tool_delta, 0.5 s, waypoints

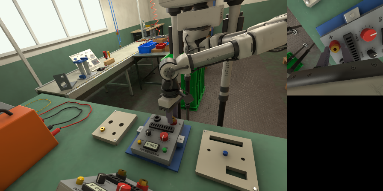R 57 398 454, 0 100 0, -65 0 -76, 33. Camera 468, -9 50 86, 98 17 0

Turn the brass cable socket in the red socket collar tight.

R500500500500500499467
